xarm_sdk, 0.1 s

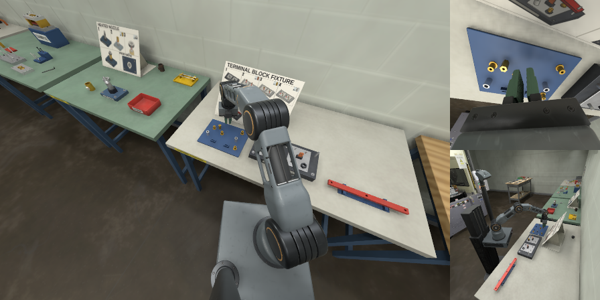R 603 219 81, 0 0 -100, 10 -100 0, 10. Base. Camera 10 174 671, 55 6 -83, 10 -99 0
arm.set_servo_cartesian([603.4, 218.7, 80.7, 179.9, -0.3, 5.7])
arm.set_gripper_position(92)
base.move(0.0, 0.0, 0.0)

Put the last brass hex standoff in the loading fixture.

arm.set_servo_cartesian([603.5, 219.2, 81.7, 179.9, -0.2, 5.7])
arm.set_gripper_position(413)
